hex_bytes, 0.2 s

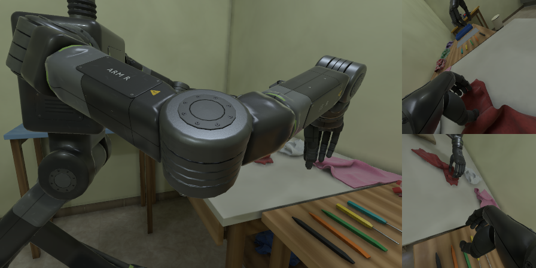R 272 197 520, 0 100 0, 42 0 91, 37, tips 15 21 124, 21 73 125, 4 73 125, -12 73 122, -28 75 109. L 245 306 897, 9 98 -18, -44 20 87, 47, tips 15 -16 124, 21 -77 126, 4 -78 125, -13 -78 121, -27 -80 110. Base. Camera 1139, 1 26 96, 100 -4 0

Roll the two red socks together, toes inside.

8008008008008008009D08008008008008008008008008008008008008008008008058307FF68A8057FD845800800800800800800800800800800800800800800800800800800
